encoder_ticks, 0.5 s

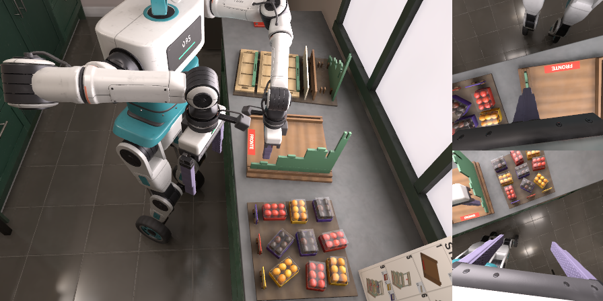R joints -13 130 26 107 -50 86 -150, 383 -334 1152, 0 0 -100, 0 -100 0, 128. L joints 103 -4 -115 72 -70 71 92, 473 -56 930, 1 0 -100, -38 92 0, 0. Torso joints 398. Base. Camera 606 -736 1816, -24 57 -79, 90 43 4
1895,3530,2349,3270,1475,3025,344,128,3215,2007,745,2868,1254,2853,3096,0,398,0,0,2048

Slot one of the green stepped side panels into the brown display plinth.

1895,3530,2349,3271,1475,3025,344,128,3183,1998,729,2856,1239,2830,3092,0,398,0,0,2048
